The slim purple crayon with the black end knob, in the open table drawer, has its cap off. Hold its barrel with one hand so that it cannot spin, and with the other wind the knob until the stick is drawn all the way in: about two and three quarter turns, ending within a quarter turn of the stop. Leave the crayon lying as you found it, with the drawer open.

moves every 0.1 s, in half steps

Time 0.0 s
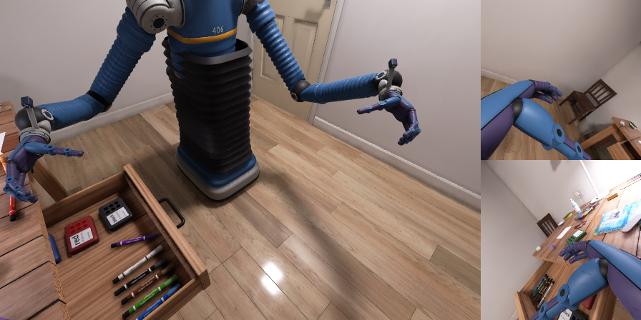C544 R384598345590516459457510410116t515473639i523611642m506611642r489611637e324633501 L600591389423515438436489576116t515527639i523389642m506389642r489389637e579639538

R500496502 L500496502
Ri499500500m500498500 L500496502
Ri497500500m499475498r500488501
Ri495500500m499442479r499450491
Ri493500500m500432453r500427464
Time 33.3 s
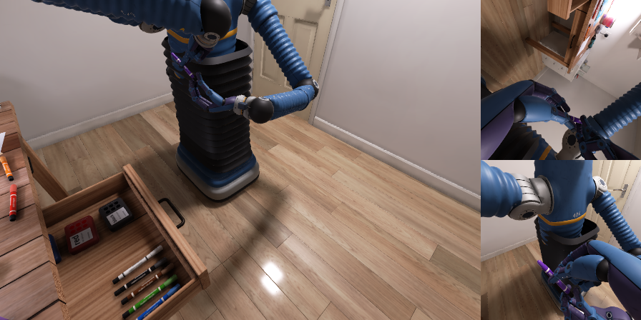C544 R452566435435574518530504595000t516536644i515555642m506537567r491536557e367496383 L462578431435432533572431498020t515476644i523441642m506441642r490441638e578626515

L501498508504496501500t500495500i500504501m500505500r500505500
hold
L499498504t500495500i500505500m500505500r500505500
Lt500496500i500506500m500505500r500505500
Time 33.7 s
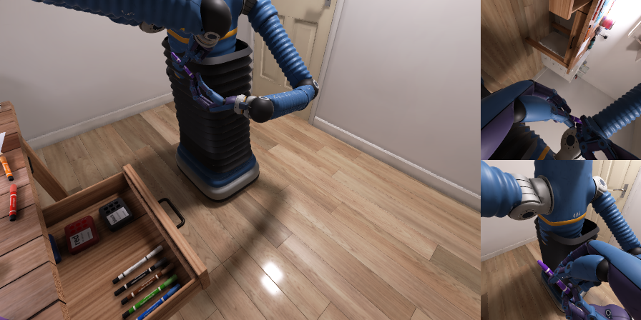C544 R452566435435574517530504595000t516536644i515555642m506537567r491536557e367496383 L462578431435431531572431498011t515471644i523445643m506446642r490445638e579627517

Lt500496500i500506500m500505500r500505500
Lt500501500i500501500m500506500r500505500
Lt500500499i500502499m500501500r500506500
Lt500496500i499503498m500500499
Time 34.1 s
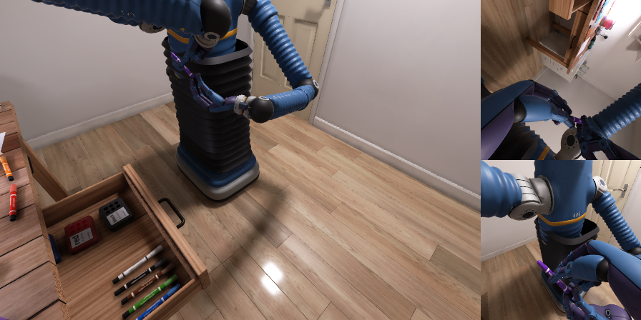C544 R452566435435574518530504595000t516536644i515555642m506537567r491536557e367496383 L462578431435431531572431498008t515472644i523447643m506451643r490452638e579627517

hold
Lt500495500i499504499m500501499
Li500504499m500502499r500501500
hold
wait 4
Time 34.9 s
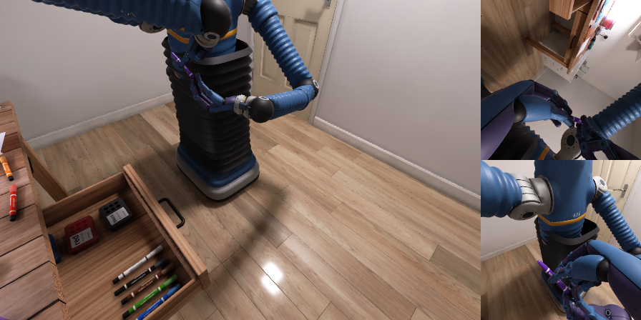C544 R452566435435574518530504595000t516536644i515555642m506537567r491536557e367496383 L462578431435431531572431498006t515470644i524449643m506449642r490455638e579627517

L500496502505504497500
L500496502529530485500
L498496500556558474500
L498496498569574468500e498410400
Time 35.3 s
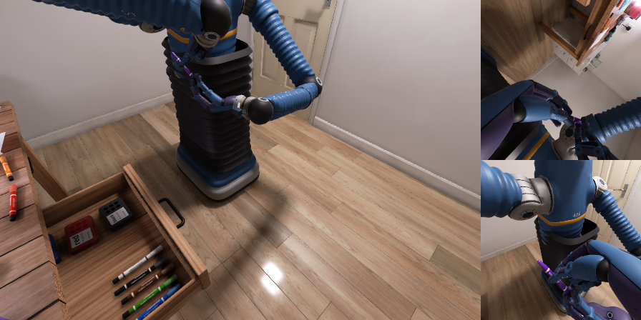C544 R452566435435574517530504595000t516536644i515555642m506537567r491536557e367496384 L461578431434431530566428478006t515470644i524449643m506449642r490455638e581619509

L498498500573576467500
L498498500571578466500
L498498502571578468500e457440415
L496498501571578468500
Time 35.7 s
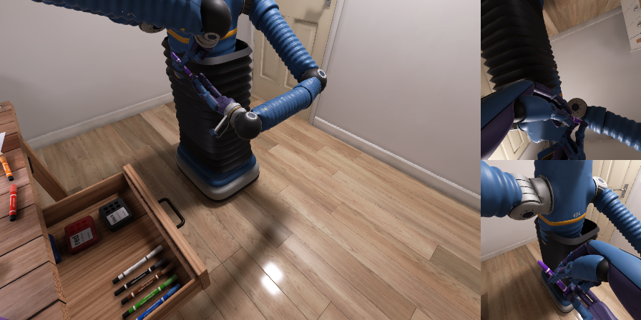C544 R452566435435574517530504595000t516536644i515555642m506537567r491536557e367496383 L461578431434431529513451414006t515470644i524449643m506449642r490455638e576604491

L498498502573578467500
L497498504573578467500e451466446
L497498504571576468500e452488463
L497500504566570472500t502496500m500503499e451532489
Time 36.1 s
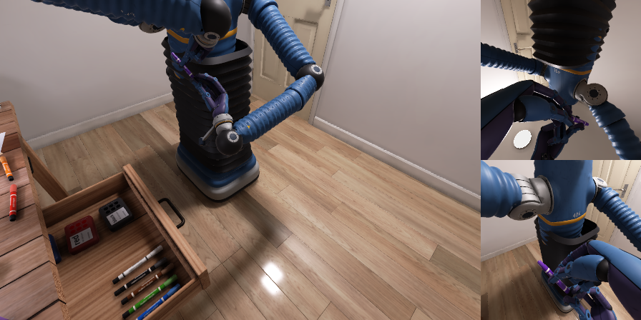C544 R452566435435574517530504595000t516536644i515555642m506537567r491536557e367495383 L461579430433432530456504410006t515470644i524449643m506449642r490455638e568597481

L497500504560564474500e460556509
L499500506559562476500e464576530
L499498506564566473500e465598555
L499498506571570470500e470614576
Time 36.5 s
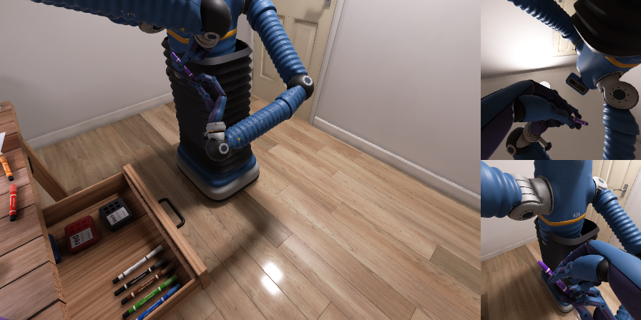C544 R452566435435574518530504595000t516536644i515555642m506537567r491536557e367495383 L460579431433432531428548451006t516470644i524449643m506450642r490455638e561611486

L501498506573574469500e495584570
L503500507575576469500
L501498506575576467500
L501498506575574467500
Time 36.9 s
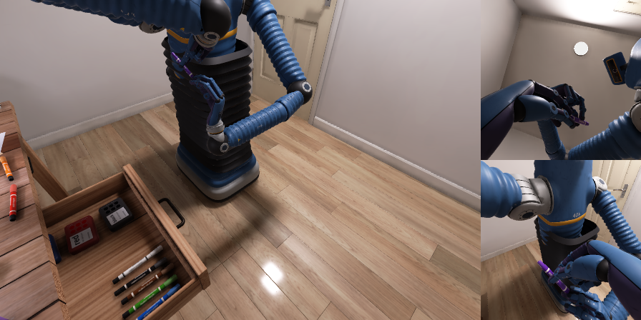C544 R452566435435574518530504595000t516536644i515555642m506537567r491536557e367496383 L460579431434431531436573524006t516470644i524449643m506450642r490455638e568619497

L501498506573574467500e588440516
L501498506574576465500
L503496505574576465500e594394499
L503496505574574465500
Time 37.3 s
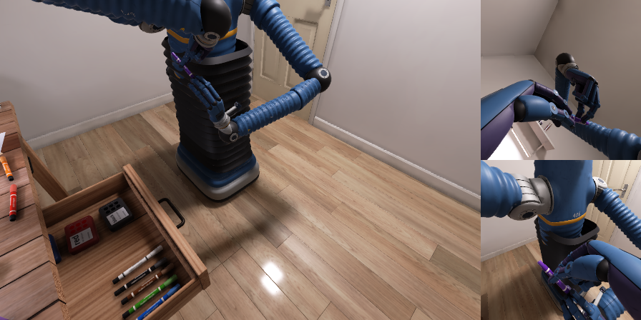C544 R452566435435574518530504595000t516536644i515555642m506537567r491536557e367496383 L461579432435431531483553583006t516470644i524449643m506450642r490455638e586603499

L503496505574574465500e579352480
L501496504572574464500e565344477
L502494502567572466500
L502494502563568467500
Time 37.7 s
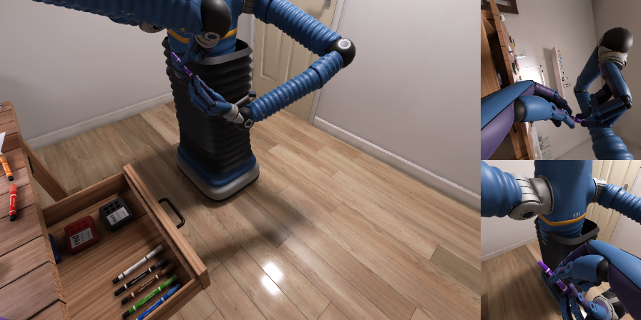C544 R452566435435574518530504595000t516536644i515555642m506537567r491536557e367495383 L461579432435430530540503592006t516470644i524449643m506450642r490455638e600572495

L502494502561566469500
L502494500561564469500
L502494500547552474500
L502494502529532485500e462402464
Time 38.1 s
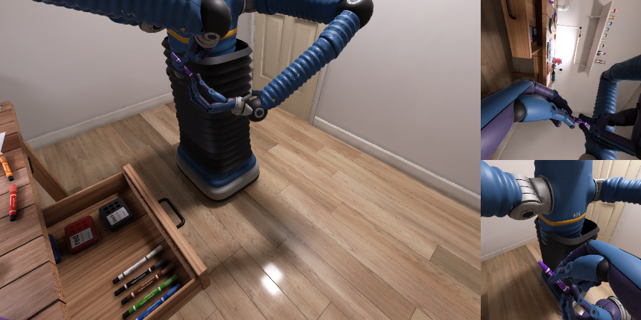C544 R452566435435574518530504595000t516536644i515555642m506537567r491536557e367495383 L461578432434431530570458558006t516470644i524449643m506450642r490455638e596535485

L502496502518520491500
L502496502514516492500
L497496504513518494500e457444470
L497496504515518495500t499496500m500502499e418406450
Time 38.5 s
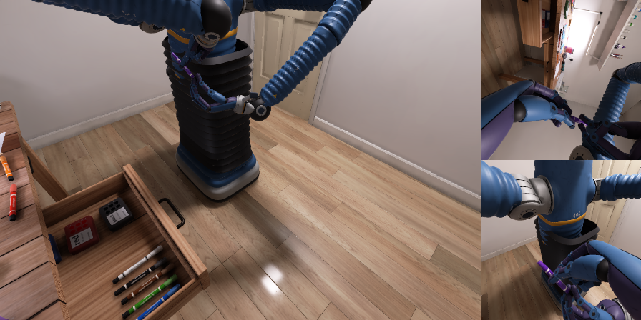C544 R452566435435574518530504595000t516536644i514555642m506537567r491536557e367496383 L462578432434431530574448543006t516470644i524449643m506450642r490455638e590523480

Re500504498 L495496503516518493500e370372435
L498496502514516492500e333360433
L500498502509512496500e347402445
L502496502504506499500e398450467
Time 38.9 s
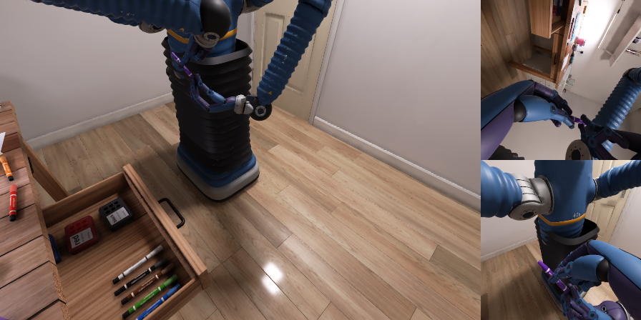C544 R451566435435574518530504595000t516536644i515555642m506537567r491536557e367495383 L461578432434431530575440529005t515470644i524449643m506450643r490455638e561497468

L504496503502502500500
hold
hold
Lt501497500
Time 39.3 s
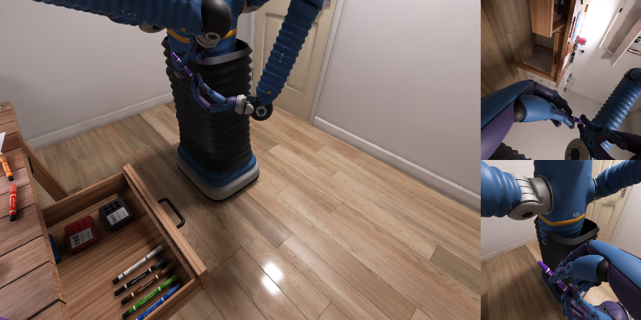C544 R452566435435574518530504595000t516536644i515555642m506537567r491536557e367495383 L462578432434431530575440528005t515470644i524449643m506450643r490455638e556494467

L497498504
Lt501499500i500501500m500501500
Lt499500500i500499500m500499500
L504500503498498502500t499501500r500499500e518518501
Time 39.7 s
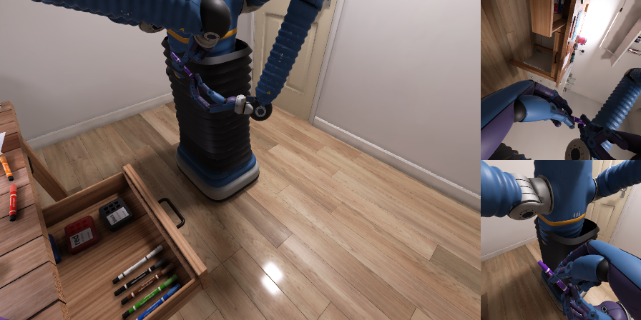C544 R452566435435574518530504595000t516536644i515555642m506537567r491536557e367495383 L461578432434431530575440528006t515470644i524448643m506449643r490455638e556494467

L508504499495496503500i500499500m500499500e536532505
L517514497487486506500t500501500i500499500m500499500r500498500e571562513
L526520491475474512500t500502500i500498500m500498500r500497500e609600526
R501500496496504501500 L532530490465464516500t500506500i500494499m500493499r500493500e634642543
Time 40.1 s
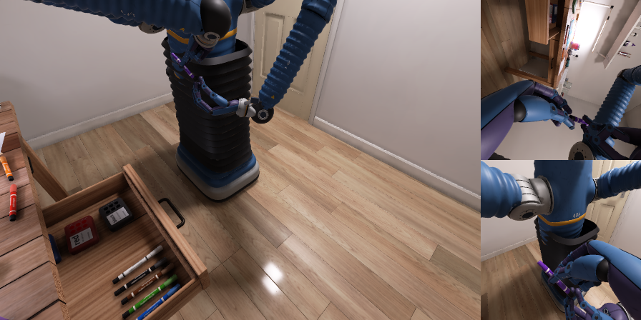C544 R452566435435574517530504595000t516536644i515555642m506537567r491536557e367496383 L464581430434431530575447541009t514471644i524447643m506447643r490453638e570506470

R501506486491510502500 L537538487458458517500t500510500i499490499m500490499r500490499e634672557
R500514469483518503500 L544544484456452520500r500490499e604676556
R497524449471532505500 L548552480449446523500t500504500r500489500e572676552
R496532432462542507500 L549554479447442525500i500499500e544670547
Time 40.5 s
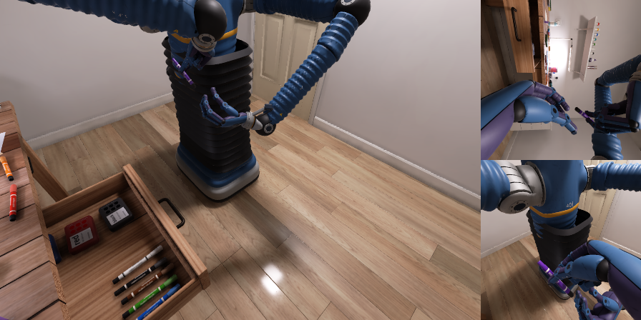C544 R452569428435574518543516589000t516536644i515555642m506537567r491536557e362497385 L473591427434431531560477577028t514480644i523437642m506438642r490442637e593541482

R494536422458548506500 L548552480447442525500e523662543
R495536418458552505500 L544544484453448524500e510652545
R491536415458554505500 L533534488462458519500e506650554
R490534413461554503500 L524522492473470515500e502630553
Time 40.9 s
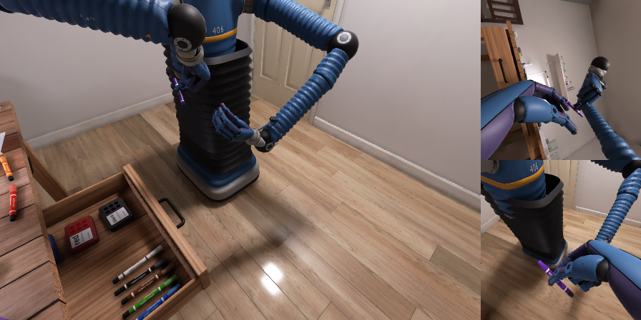C544 R451578410438576520570541559000t516536644i515555642m506537567r491536557e350502390 L482601422434432530528515595028t514480644i523437642m506437642r490437637e597572492

R488532410461554501500 L515514497482482509500e497592538
R485532408463556501500 L508504499491490504500e494552521
R481532405464558499500
R479532405464558497500e447560523 L502496500500498502500
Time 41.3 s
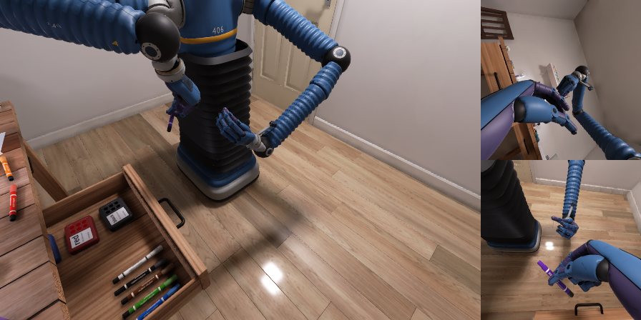C544 R448586391447581524585551515000t516536644i515555642m506537567r491536557e338511395 L484603422434431530518524595028t514480644i523437642m506437642r490437637e598584498

R475532402467558494500
R473530402467558492500 L500498502
R472528401467558492500
R470528401467558490500
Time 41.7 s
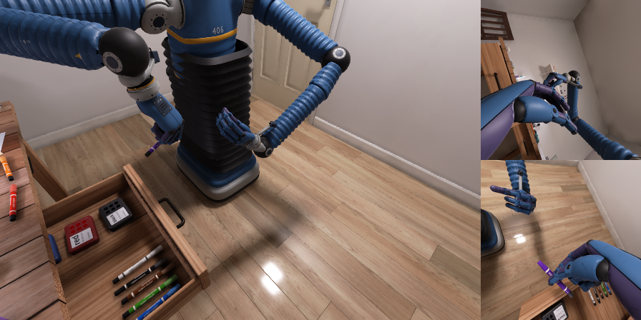C544 R443593370461589525583545467000t516536644i515555642m506537567r491536557e328526400 L484603421434431530518524595028t514480644i523437642m506437642r490437637e598585498

R464530400468558488500
R462530399468558486500
R459530401468556484500
R457530401469556482500e474572532
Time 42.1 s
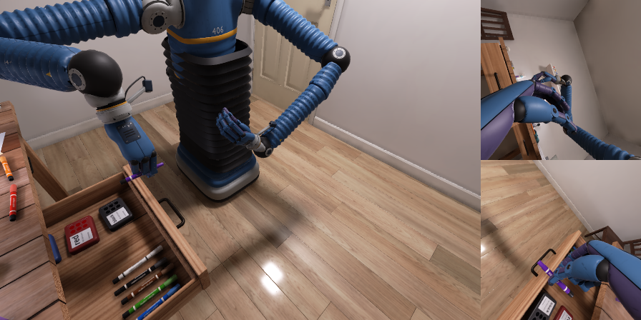C544 R436601348480596518563527427000t516536644i515555642m506537567r491536557e320544407 L484603422434431530518524595028t514480644i523437642m506437642r490437637e598585498

R453534402467556480500e478564532
R458550411469550480500e480550529
R468578433477538483500e488540520
R479600458483524491500e497514506
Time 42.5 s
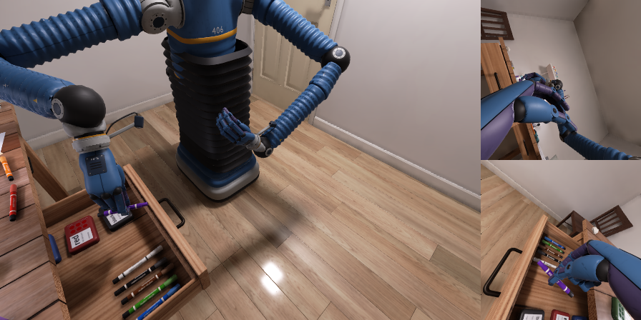C544 R429613328498600504535505407000t516536644i515555642m506537567r491536557e316556413 L484604422434431530518524595028t514480644i523437642m506437642r490437637e598585499

R490604480491512496500
R494598497
R500580502
R499558504
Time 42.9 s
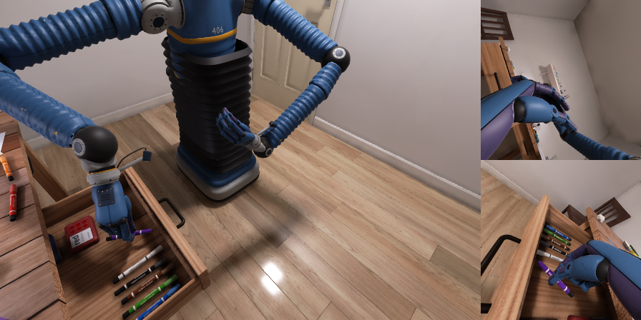C544 R428634325499600501530501405000t516536644i515555642m506537567r491536557e318552410 L484603422434431530518524595028t514480644i523437642m506437642r490437637e598585498

R498534502
R499520504
R499510504
R497502504
